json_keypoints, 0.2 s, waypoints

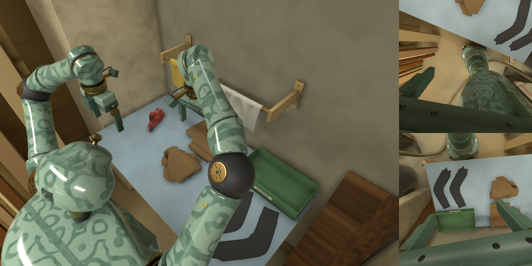R 410 -46 658, 0 0 -100, 0 100 0, 110. L 267 222 639, 0 0 -100, 0 -100 0, 110. Base. Camera -11 -387 1158, 55 45 -70, 61 -79 -2
{"right": {"points": [409.6, -45.8, 778.2, 409.5, -110.5, 658.1, 409.7, 19.5, 658.3]}, "left": {"points": [267.1, 222.3, 758.8, 267.1, 157.3, 638.8, 266.9, 287.3, 638.8]}, "base": [0.0, 0.0, 0.000]}

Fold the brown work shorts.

{"right": {"points": [409.5, -44.0, 778.5, 409.5, -108.9, 658.4, 409.6, 21.1, 658.5]}, "left": {"points": [267.1, 224.1, 758.4, 267.1, 158.9, 638.5, 267.0, 288.9, 638.3]}, "base": [8.7, 48.3, -0.024]}
